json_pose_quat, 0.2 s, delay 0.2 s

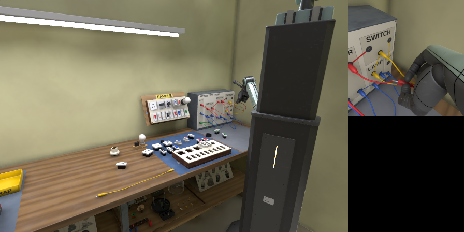R 513 443 228, 0 39 -92, 100 2 1, 0, tips 22 41 128, 25 66 131, 9 54 75, -13 52 67. Base. Camera -1069 -132 551, 75 61 -26, 63 -78 0
{"arm": {"position": [0.513, 0.443, 0.228], "rotation": [0.140, -0.686, -0.699, -0.144], "gripper": 0.000, "thumb": [0.022, 0.041, 0.128], "index": [0.025, 0.066, 0.131], "middle": [0.009, 0.054, 0.075], "ring": [-0.013, 0.052, 0.067]}, "base": [0.000, 0.000, 0.000]}

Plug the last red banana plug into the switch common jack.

{"arm": {"position": [0.546, 0.512, 0.241], "rotation": [0.118, -0.789, -0.579, -0.166], "thumb": [0.023, 0.048, 0.126], "index": [0.026, 0.059, 0.127], "middle": [0.009, 0.053, 0.076], "ring": [-0.014, 0.052, 0.068]}}
